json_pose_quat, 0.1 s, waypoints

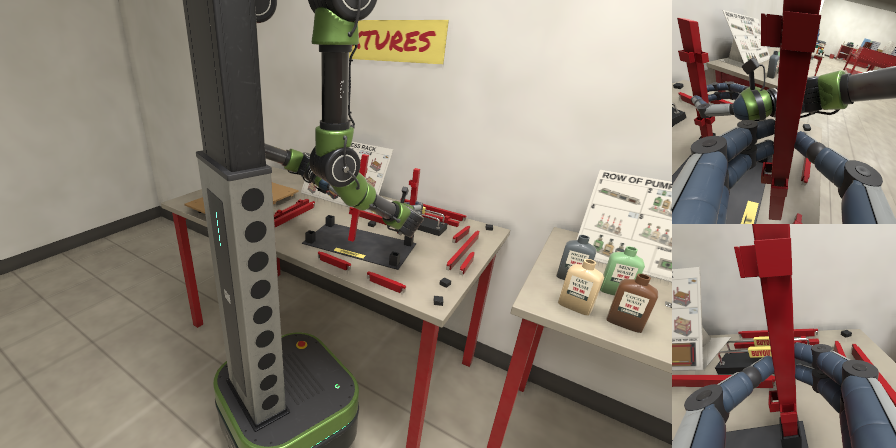R 501 -92 909, 90 39 -19, 40 -92 1, 14, tips 0 -16 144, 12 15 146, -12 15 146. L 276 -48 986, 50 -82 -28, -83 -54 13, 14, tips 0 16 145, 12 -14 146, -12 -14 146. Base. Camera -483 -1008 1477, 52 73 -44, 82 -57 1
{"right": {"position": [0.501, -0.092, 0.909], "rotation": [0.124, -0.755, -0.160, -0.623], "gripper": 0.014, "thumb": [0.000, -0.016, 0.144], "index": [0.012, 0.015, 0.146], "middle": [-0.012, 0.015, 0.146]}, "left": {"position": [0.276, -0.048, 0.986], "rotation": [0.332, 0.721, -0.344, 0.502], "gripper": 0.014, "thumb": [0.000, 0.016, 0.145], "index": [0.012, -0.014, 0.146], "middle": [-0.012, -0.014, 0.146]}, "base": [0.000, 0.000, 0.000]}

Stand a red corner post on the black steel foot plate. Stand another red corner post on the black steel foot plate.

{"right": {"position": [0.500, -0.091, 0.905], "rotation": [0.126, -0.757, -0.164, -0.620], "gripper": 0.001, "thumb": [0.000, -0.017, 0.144], "index": [0.012, 0.016, 0.146], "middle": [-0.012, 0.016, 0.146]}, "left": {"gripper": 0.000, "thumb": [0.000, -0.008, 0.134], "index": [0.012, 0.009, 0.135], "middle": [-0.012, 0.008, 0.135]}, "base": [0.001, 0.000, 0.000]}
